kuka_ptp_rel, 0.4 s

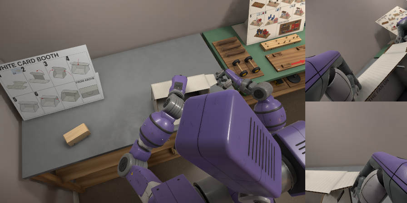R joints 28 29 17 122 59 -58 25, 516 -241 134, 38 65 -66, 92 -21 33, 0, tips 21 44 80, 17 47 124, 6 44 74, -10 40 66. L joints 71 17 -48 117 19 -69 30, 540 -75 162, 39 -27 -88, -72 50 -48, 0, tips 21 -44 80, 17 -48 125, 6 -43 75, -10 -40 66. Torso joints 398. Base. Camera 97 249 960, 46 -18 -87, -40 -92 -1

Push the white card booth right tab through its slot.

R: PTP_REL {A1 0.63, A2 -5.10, A3 2.19, A4 -3.08, A5 8.17, A6 0.93, A7 3.33}
L: PTP_REL {A1 0.13, A2 -0.02, A3 0.06, A4 0.06, A5 0.07, A6 -0.13, A7 -0.01}
SET_torso({t1 -0.8})
